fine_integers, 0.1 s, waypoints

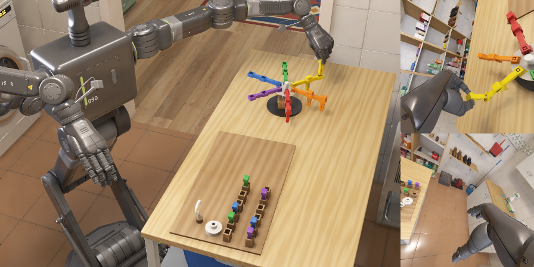R 432 -256 378, 0 0 -100, 100 0 0, 96, tips 15 -12 123, 21 106 124, 4 106 125, -13 107 122, -28 104 102. L 331 820 172, 8 33 -94, -95 31 3, 6, tips 15 -31 124, 16 -58 125, 6 -45 63, -10 -43 56, -22 -42 51. Base. Camera 1416 -774 1352, -58 51 -63, 68 73 -3
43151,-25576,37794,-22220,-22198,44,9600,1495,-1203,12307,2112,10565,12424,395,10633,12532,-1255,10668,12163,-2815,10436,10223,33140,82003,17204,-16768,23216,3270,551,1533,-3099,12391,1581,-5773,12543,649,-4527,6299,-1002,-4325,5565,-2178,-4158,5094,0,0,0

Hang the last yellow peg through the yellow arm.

43204,-25589,37774,-22228,-22197,5,9600,1492,-1200,12307,2112,10562,12425,393,10631,12533,-1256,10666,12164,-2816,10434,10224,33125,81998,16273,-16887,23143,3174,0,1615,-4443,12019,1780,-4468,12055,635,-4418,6407,-1015,-4355,5541,-2133,-4139,5119,-2,4,1
